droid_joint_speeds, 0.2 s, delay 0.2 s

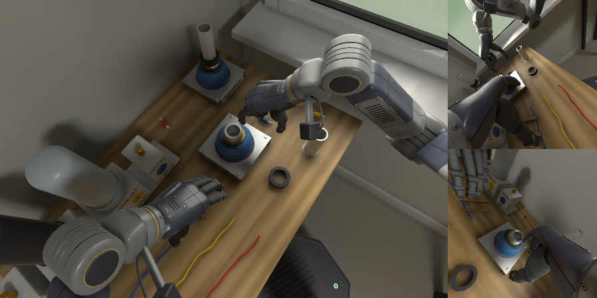R joints 38 47 -56 114 50 -93 4, 447 -86 147, 1 0 -100, 72 69 1, 49, tips 15 3 125, 15 91 126, 6 43 74, -10 40 66, -21 39 59. L joints 69 59 -74 125 89 -86 -22, 330 136 152, -4 -3 -100, -29 96 -2, 96, tips 15 19 119, 21 -113 120, 4 -113 121, -12 -114 118, -28 -111 98. Torso joints 593. Base. Camera 226 90 654, 38 -13 -91, -49 -87 -9

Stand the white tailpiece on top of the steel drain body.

[0.84, -0.25, 0.12, 0.35, 0.43, -0.34, -0.58, 0.49, 0.000, 0.000, 0.000, 0.000, 0.000, 0.000, 0.000, 0.000, 0.000, 0.000, 0.000, 0.000, 0.000, 0.000, 0.000, 0.00, 0.00, -0.01, 0.00, -0.01, 0.00, 0.00, 0.00, 0.000, 0.000, 0.000, 0.000, 0.000, 0.000, 0.000, 0.000, 0.000, 0.000, 0.000, 0.000, 0.000, 0.000, 0.000, 0.002, 0.000, 0.000, 0.00]
